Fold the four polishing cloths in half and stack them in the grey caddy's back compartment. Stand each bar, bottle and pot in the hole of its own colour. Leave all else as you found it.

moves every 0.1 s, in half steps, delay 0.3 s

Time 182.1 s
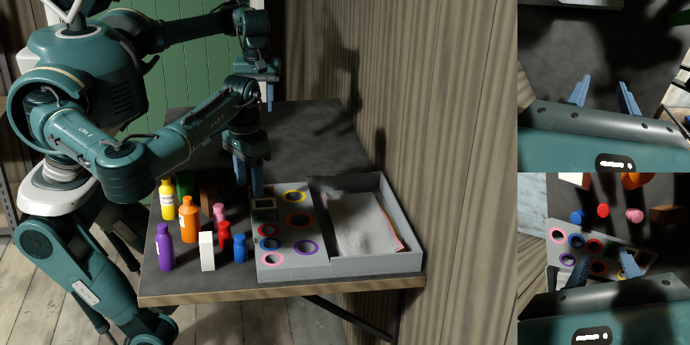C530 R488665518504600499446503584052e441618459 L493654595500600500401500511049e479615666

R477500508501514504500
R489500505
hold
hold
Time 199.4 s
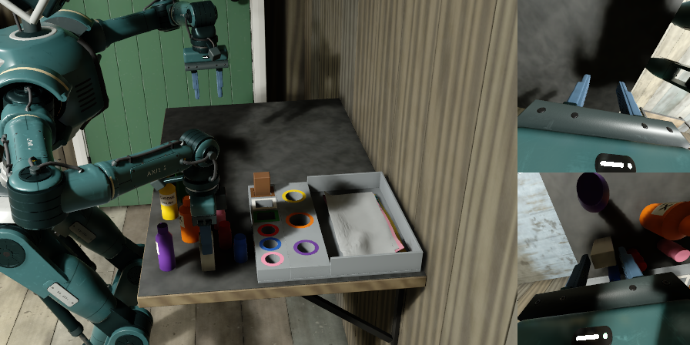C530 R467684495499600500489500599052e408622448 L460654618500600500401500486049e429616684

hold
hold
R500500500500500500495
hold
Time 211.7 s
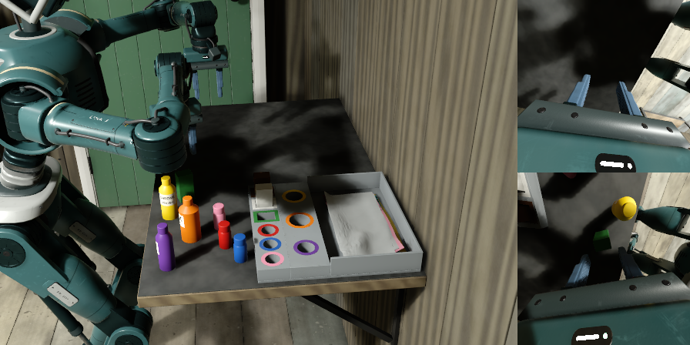C530 R447667561500600500408500461052e451620486 L460654618500600500401500486049e429616684

R502532501
R502542499
R502546499500502500500
R502546499e498518499
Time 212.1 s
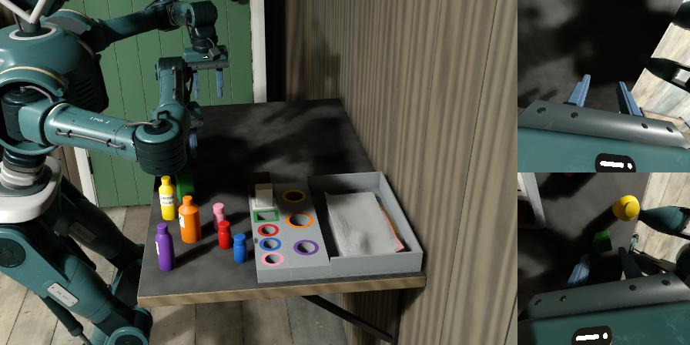C530 R448670561500600500408500461052e451622486 L460654618500600500401500486049e429616684

R500544500e498514501
R500538500
R500534500
R502524499
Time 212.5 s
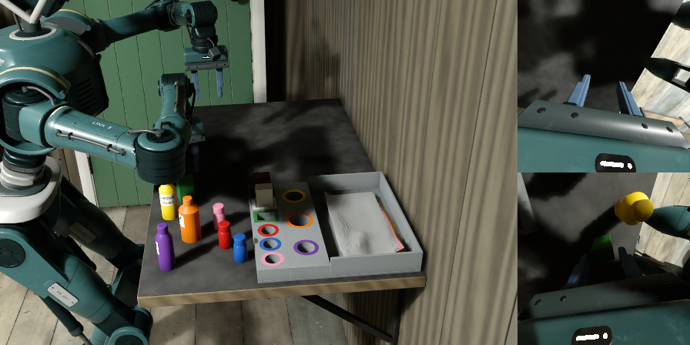C530 R448680561500600500408500462052e450626486 L460654618500600500401500486049e429616684

R501514502
R500506500
R500502500
hold
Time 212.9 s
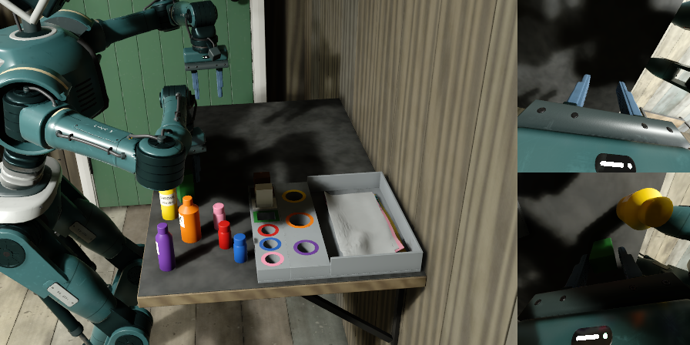C530 R448686561500600500408500462052e450630486 L460654618500600500401500486049e429616684

hold
R500500500500500500495
hold
R500500500500500500495
hold
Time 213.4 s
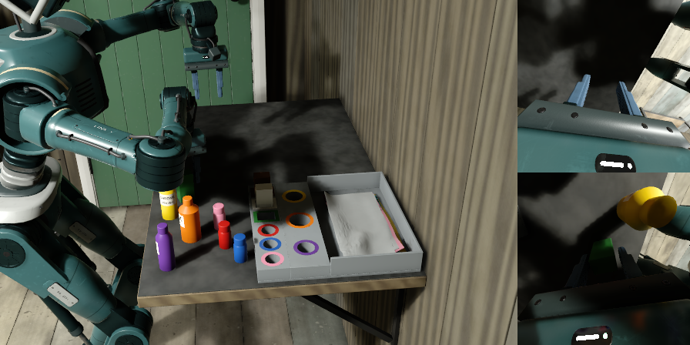C530 R448687561500600500408500462052e450630486 L460654618500600500401500486049e429616684

R500500500500500500495
hold
R500500500500500500495
hold
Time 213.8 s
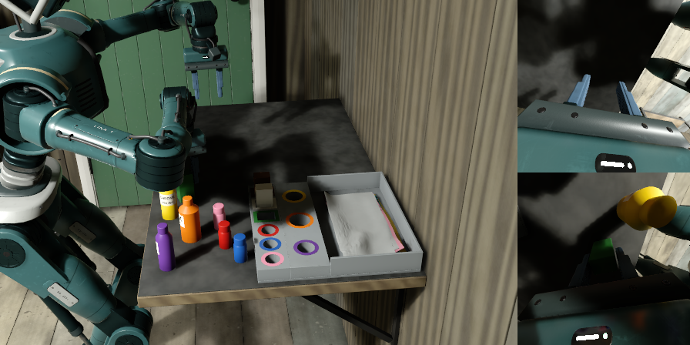C530 R448687561500600500408500462039e450630486 L460654618500600500401500486049e429616684

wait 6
R500494500
R500486500
R500472500
R500460500
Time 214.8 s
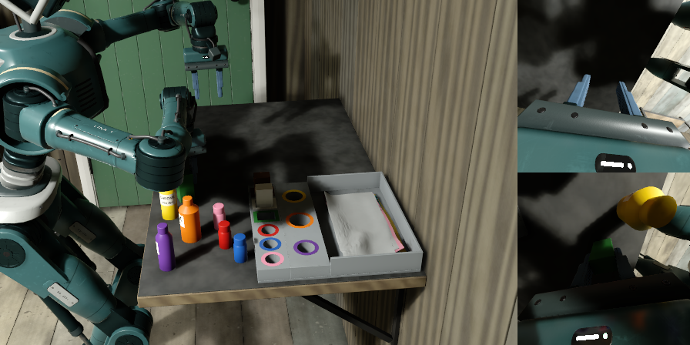C530 R448687561500600500408500462038e450630486 L460654618500600500401500486049e429616684

R500448500
R500442500
R500442500
R503446497498500501500
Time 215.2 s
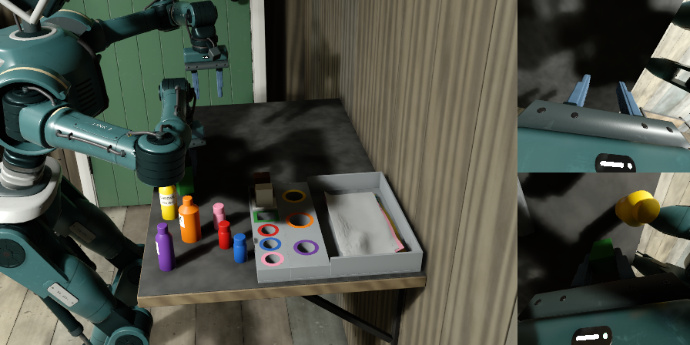C530 R448680561500600500408500462038e450628486 L460654618500600500401500486049e429616684

R514454490498502501500
R525464483500504500500
R538476473500506500500
R547488465500508500500
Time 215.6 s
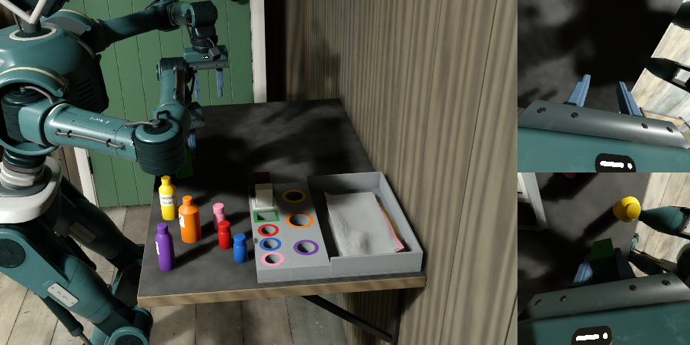C530 R449668561500600499408499462038e451622486 L460654618500600500401500486049e429616684

R556496461500510500500
R560498459500512500500
R560500459500512500500
R559500458500512500500e486494479
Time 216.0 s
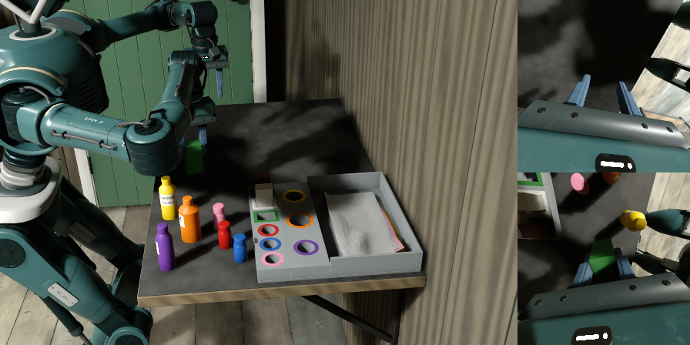C530 R457664555499600499406499467038e448619482 L460654618500600500401500486049e429616684

R559500458499510498500
R561498457499510498500
R559500458500512500500
R559498458500512500500
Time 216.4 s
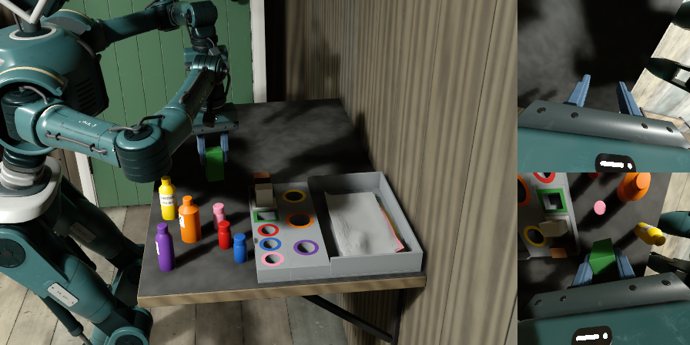C530 R470664546499600500403499475038e445619477 L460654618500600500401500486049e429616684

R559500458499510498500
R559500458499510498500
R556502461500512500500
R552506463500510500500
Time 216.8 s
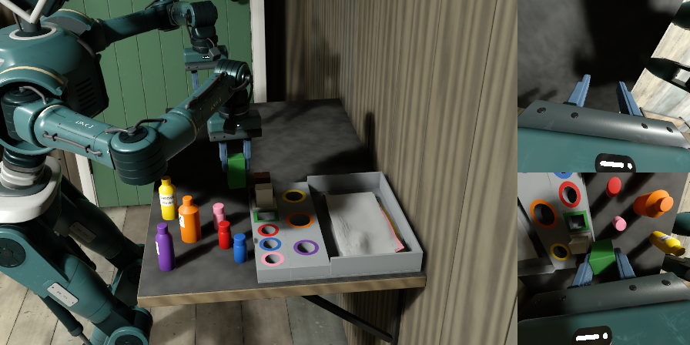C530 R483664537499600500402499483038e443619474 L460654618500600500401500486049e429616684

R540518473499508498500
R528528482
R516534490
R505534497500502500500
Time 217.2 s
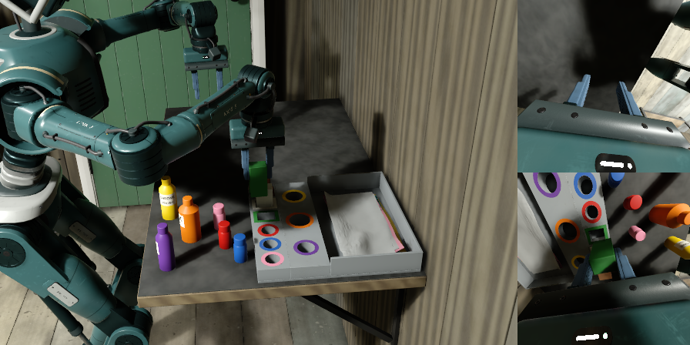C530 R494665529499600500401499490038e444620474 L460654618500600500401500486049e429615684

R500528500
R500516500e500502500
R500506500e500498500
Re500498500
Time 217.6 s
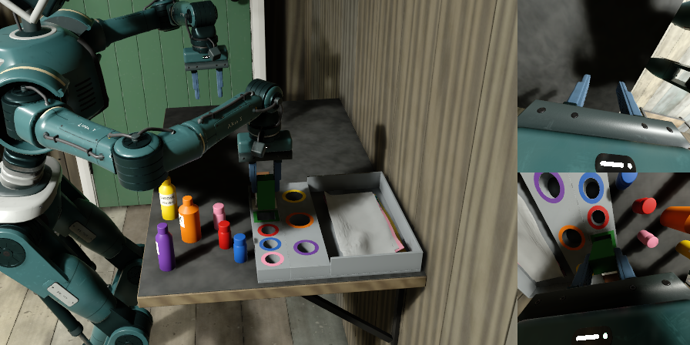C530 R497673527499600499400499492038e444622475 L460654618500600500401500486049e429615684

R500500500
hold
hold
R498502501
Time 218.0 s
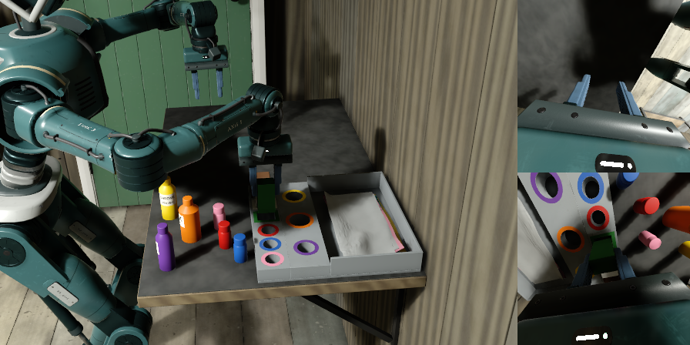C530 R497674527499600499400499492038e444623475 L460654618500600500401500486049e429615684

R498506501
R499508502
R499508502
R498508501
R500508500
R500508500
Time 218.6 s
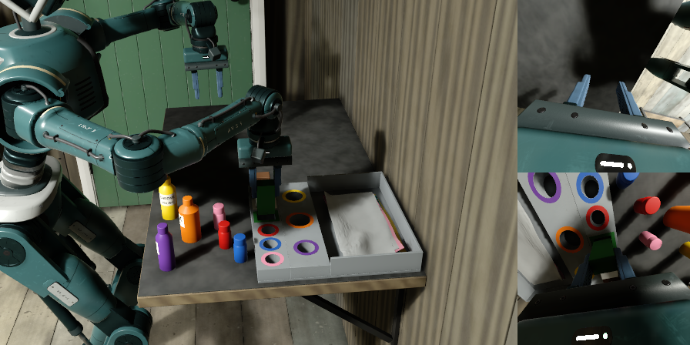C530 R497675527499600500400499492038e443623475 L460654618500600500401500486049e428615684

R500508500
R500508500
R500510500
R500510500
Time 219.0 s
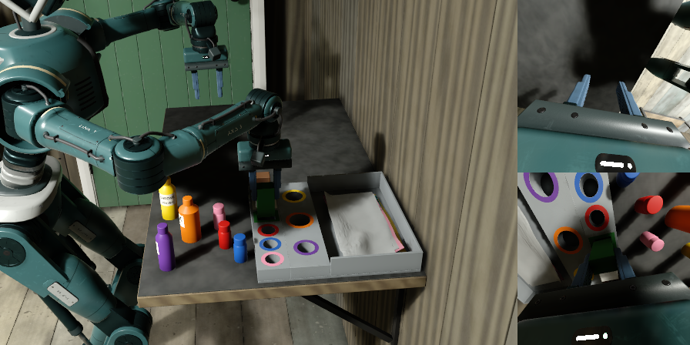C530 R497677527499600500400499492038e443624475 L460654618500600500401500486049e428615684

R500510500
R500510500
R500510500
R500510500
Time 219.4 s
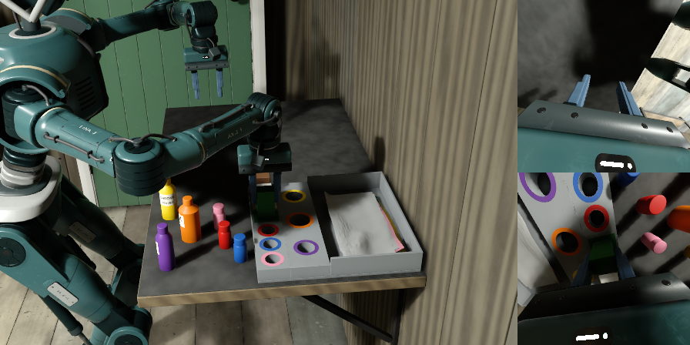C530 R497679527499600499400499492038e443625475 L460654618500600500401500486049e428615684

R500510500
R500510500
R500510500
R500508500
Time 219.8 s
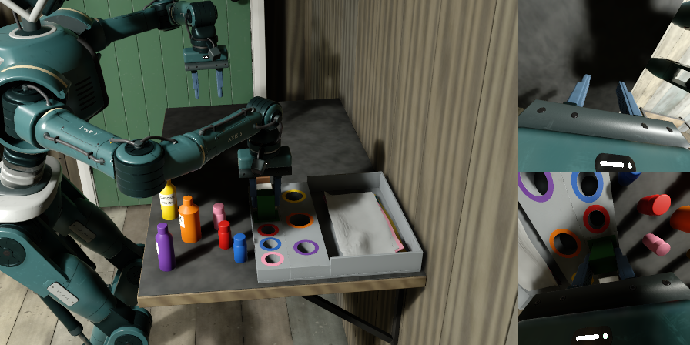C530 R497682527499600499400499492038e443626475 L460654618500600500401500486049e428615684

R500508500
R500508500
R500508500
R500506500
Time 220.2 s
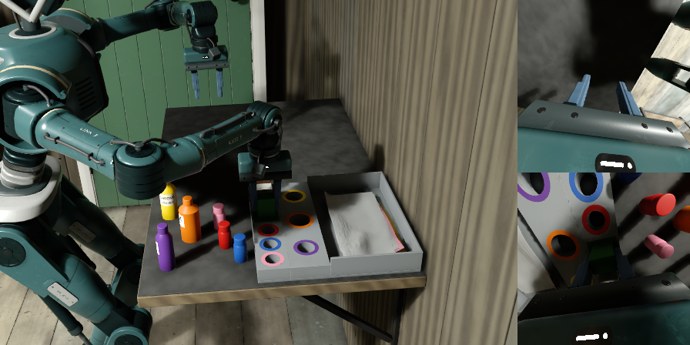C530 R497684527499600499400499492038e443627475 L460654618500600500401500486049e428615684

R500504500
R500506500
R500500500
hold
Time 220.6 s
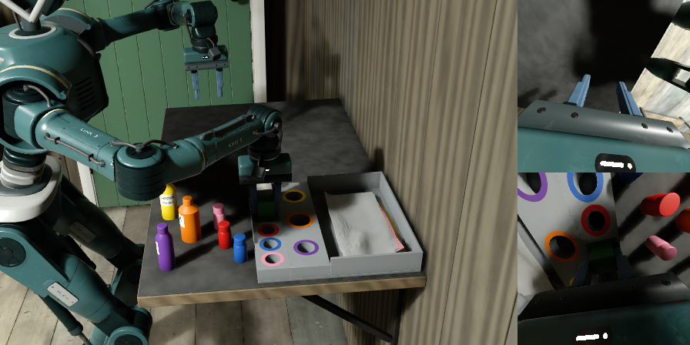C530 R497685527499600499400499492038e443628475 L460654618500600500401500486049e428615684

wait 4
R500500500500500500511
hold
hold
hold
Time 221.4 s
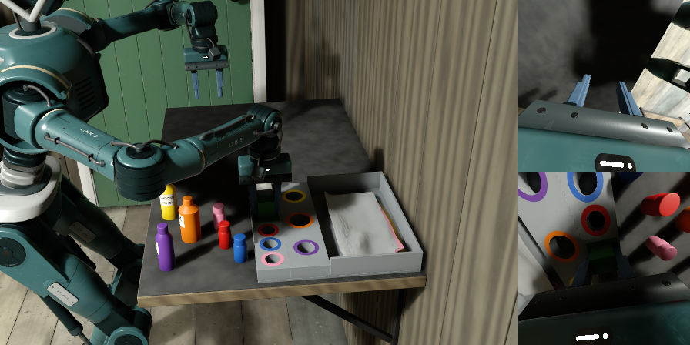C530 R497685527499600499400499492038e443628475 L460654618500600500401500486049e428615684

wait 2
R500494500
R500486500
R500474500
R498464499
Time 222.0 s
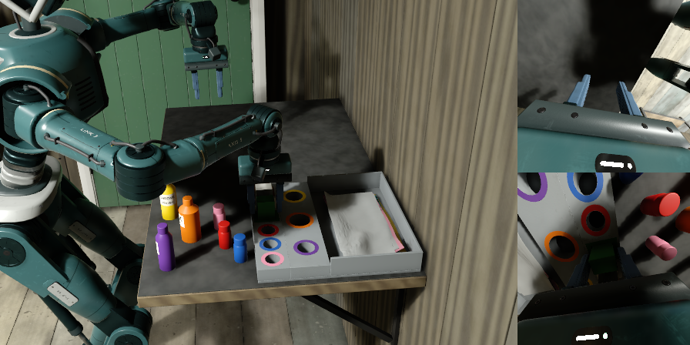C530 R497685527499600499400499492049e443628475 L460654618500600500401500486049e428615684

R493456496
R483456490498500501497
R470460479
R454470469500500500496
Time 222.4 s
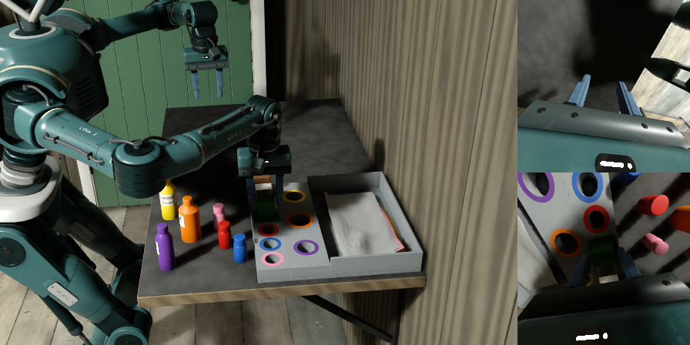C530 R497679527499600499400499492049e443626474 L460654618500600500401500486049e428615684

R441480458500502500500
R432488454
R435492457
R445492463500500500497
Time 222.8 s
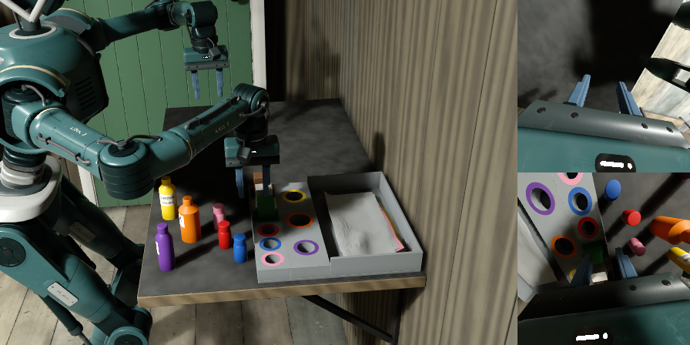C530 R489672522500600499400500492042e439623469 L460654618500600500401500486049e428615684

R460494473
R475498484501502502500
R490500492
R497500497
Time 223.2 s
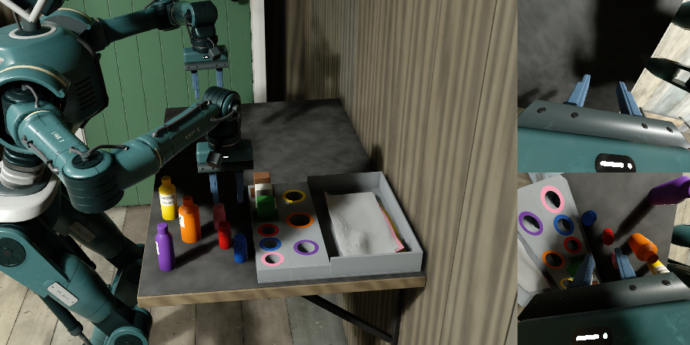C530 R477669513501600499400501493039e427622458 L460654618500600500401500486049e428615684

hold
R500500500
hold
R500506500
R500512500
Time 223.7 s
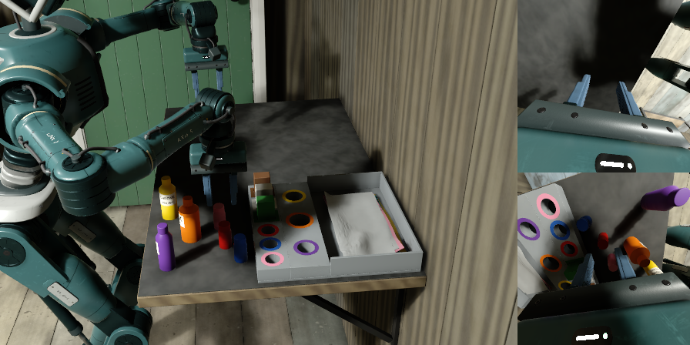C530 R474669511500600499400500494039e424622456 L460654618500600500401500486049e428615684

R502520499
R502528501
R502538501e500502500
R500542500
R502542499
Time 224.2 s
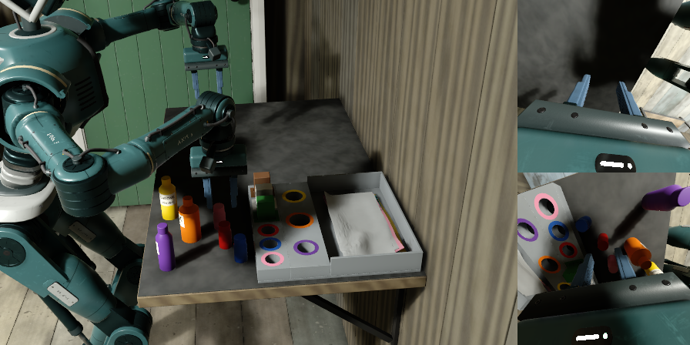C530 R474672511500600499400500494039e424623456 L460654618500600500401500486049e428615684

R500542500501500502500
R500536500
R500530500
R500520500
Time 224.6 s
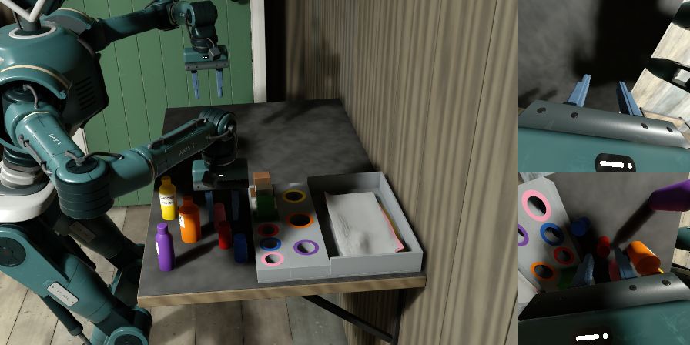C530 R475680511499600499400499494039e424624456 L460654618500600500401500486049e428615684

R500512500
R500506500
hold
hold
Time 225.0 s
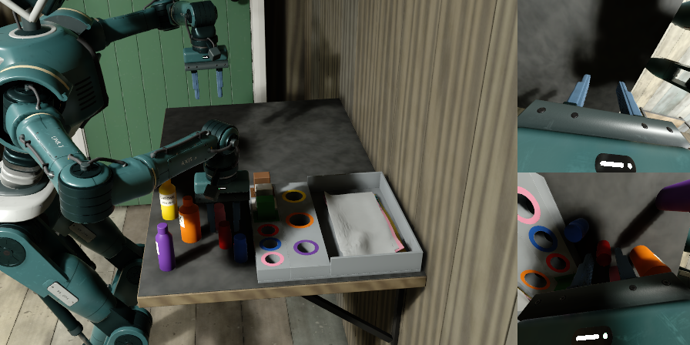C530 R475687511499600499400499494039e424626456 L460654618500600500401500486049e428615684

hold
R500500500500500500495
hold
R500500500500500500495
R500500500500500500495
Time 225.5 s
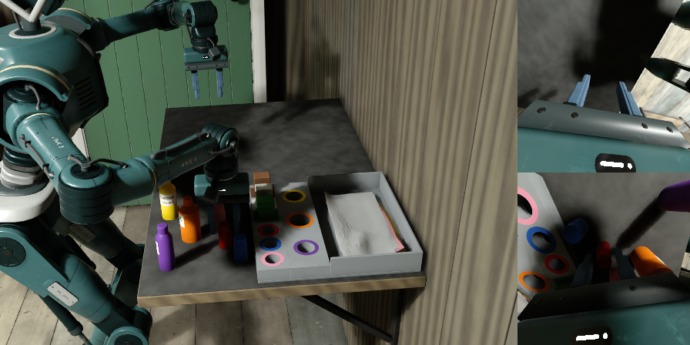C530 R475687511499600499400499494039e424626456 L460654618500600500401500486049e428615684

R500498500500500500495
R500498500500500500495
hold
R500500500500500500495
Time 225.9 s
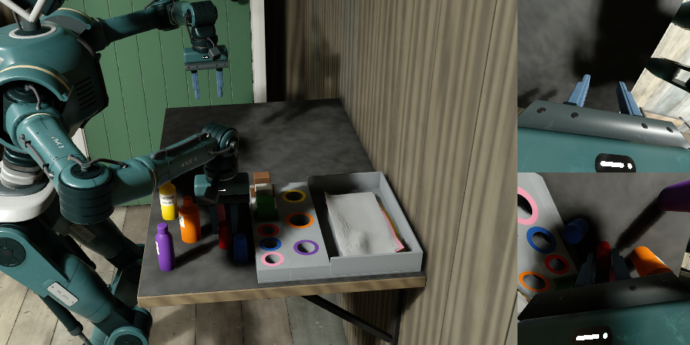C530 R475688511499600499400499494029e424626456 L460654618500600500401500486049e428615684

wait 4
R500494500
R500486500
R500470500
R500460500499500498500
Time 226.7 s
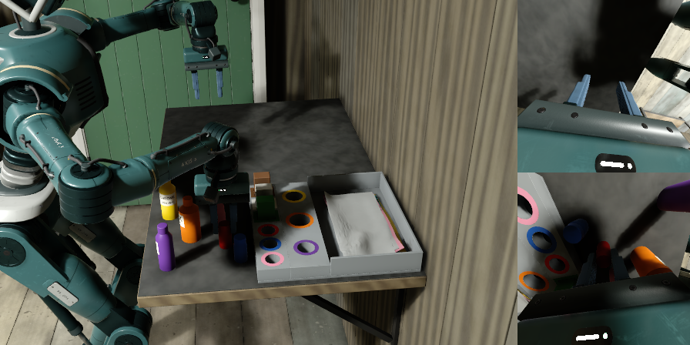C530 R475687511499600499400499494027e424626456 L460654618500600500401500486049e428615684

R504456501
R513456501
R523466502
R534476503
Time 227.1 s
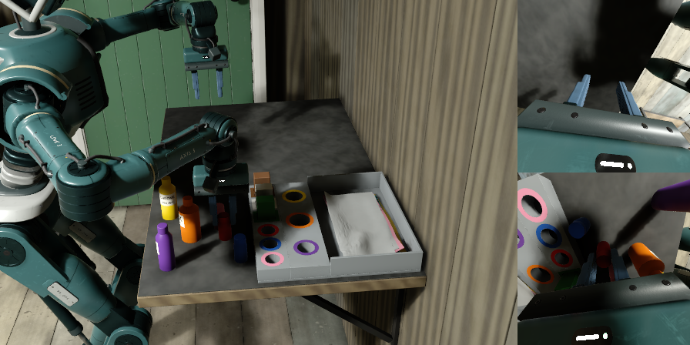C530 R475681511500600499400500494027e424625456 L460654618500600500401500486049e428615684

R545490505
R553498505
R557500504
R557500504
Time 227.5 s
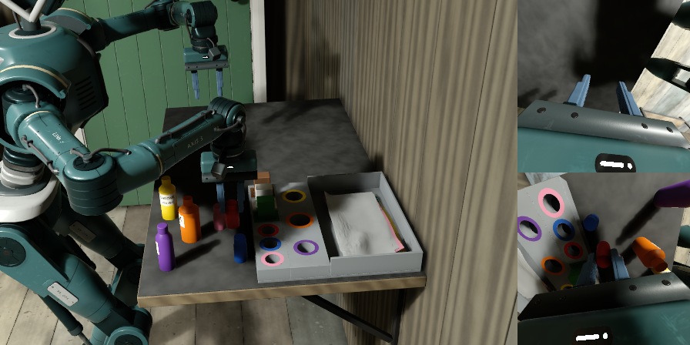C530 R480674512499600499400499494027e427623458 L460654618500600500401500486049e428615684

R551502505
R542502503e522494521
R530500503
R519498501
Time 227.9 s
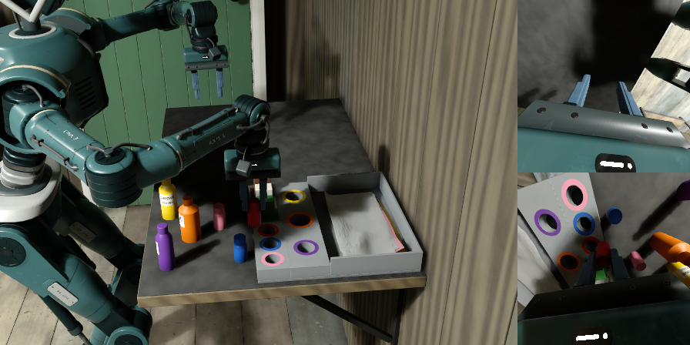C530 R492674513499600499400499494027e434624464 L460654618500600500401500486049e428615684

R509500502
hold
hold
hold
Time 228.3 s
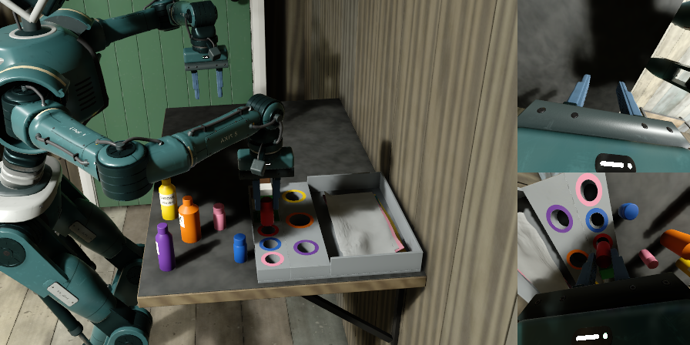C530 R498674514499600499400499494027e438623468 L460654618500600500401500486049e428615684

R499502498
R499506498502500499500
R499508498
R499508498
R499508498
R499510498
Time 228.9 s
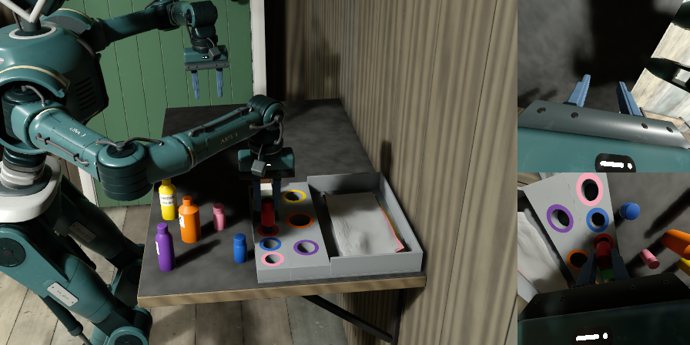C530 R498675514500600499400500494027e438623468 L460654618500600500401500486049e429615684

R500510500
R500510500
R500510500
R500510500
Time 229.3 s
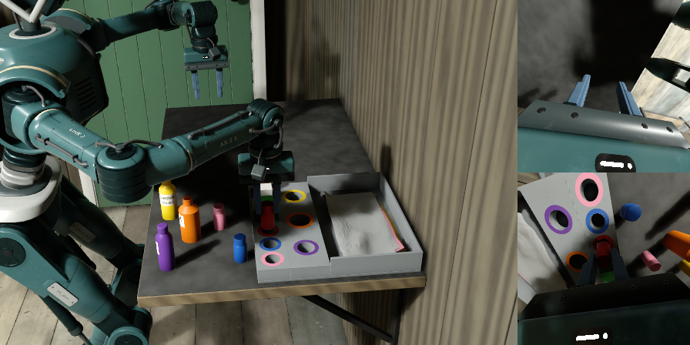C530 R498677513500600500400500494027e438624468 L460654618500600500401500486049e429615684

R500510500
R500510500
R500510500
R500510500
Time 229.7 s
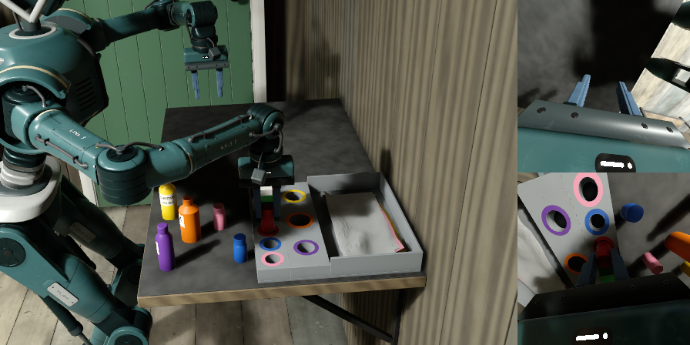C530 R498679513500600500400500494027e438625468 L460654618500600500401500486049e429615684

R500510500
R500510500
R500510500
R500510500
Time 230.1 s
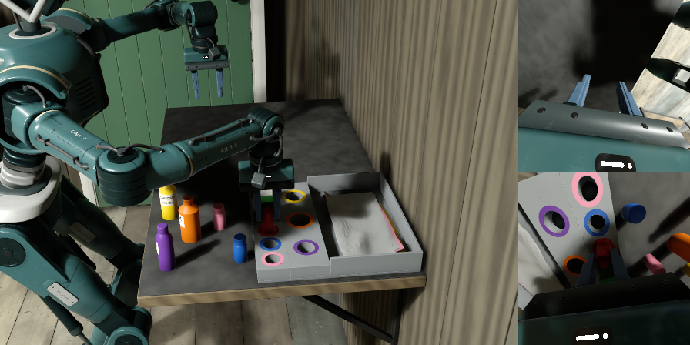C530 R498681513500600500400500494027e438626468 L460654618500600500401500486049e429615684

R500510500
R500510500
R500510500
R500508500
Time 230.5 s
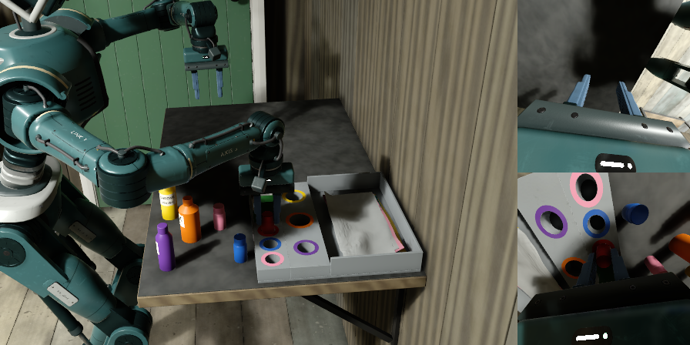C530 R498684513500600500400500494027e438627468 L460654618500600500401500486049e428615684

R500508500
R500506500
R500506500
R500508500
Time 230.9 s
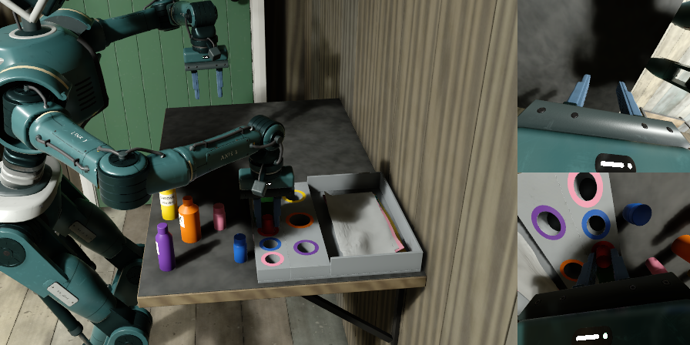C530 R498686513500600500400500494027e438627468 L460654618500600500401500486049e428615684

R500500500
hold
hold
hold
hold
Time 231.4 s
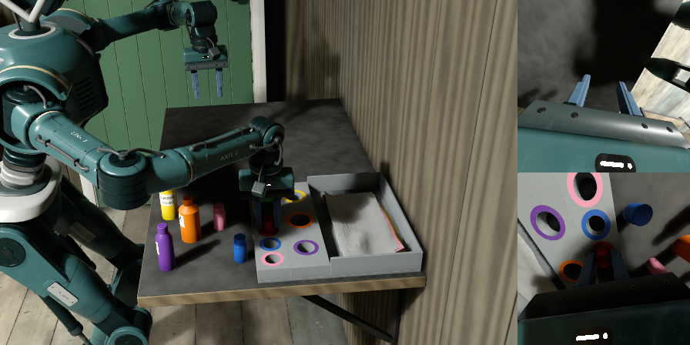C530 R498686513500600500400500494027e438628468 L460654618500600500401500486049e428615684

hold
R500500500500500500512
hold
hold
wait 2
